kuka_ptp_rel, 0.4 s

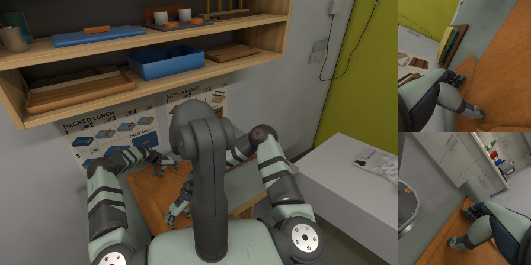R joints 116 7 51 108 11 -21 -93, 350 80 25, -1 0 -100, -38 92 0, 59, tips 13 3 104, 18 75 105, 3 75 105, -10 76 102. L joints 107 19 39 65 9 -27 -87, 651 118 23, 16 7 -98, -40 92 0, 74, tips 13 4 105, 18 -83 105, 3 -82 106, -10 -83 103. Torso joints 664. Base. Camera -189 35 800, 83 -9 -55, -14 -99 -6

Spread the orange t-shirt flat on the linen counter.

R: PTP_REL {A1 0.70, A2 0.84, A3 2.12, A4 0.39, A5 1.88, A6 -0.83, A7 0.59}
R: GRIP(32.7)
R: SET_thumb({thumb_x 0.0, thumb_y 13.8, thumb_z 0.0})
R: SET_index({index_x 0.0, index_y -14.1, index_z 0.1})
R: SET_middle({middle_x 0.0, middle_y -14.0, middle_z 0.0})
R: SET_ring({ring_x 0.0, ring_y -13.2, ring_z 0.0})
L: PTP_REL {A1 2.62, A2 1.12, A3 -0.39, A4 1.01, A5 0.65, A6 -1.66, A7 0.14}
L: GRIP(52.0)
L: SET_thumb({thumb_x 0.0, thumb_y -11.3, thumb_z 0.1})
L: SET_index({index_x 0.0, index_y 13.3, index_z 0.1})
L: SET_middle({middle_x 0.0, middle_y 13.4, middle_z 0.0})
L: SET_ring({ring_x 0.0, ring_y 12.6, ring_z 0.0})
SET_torso({t1 1.0})
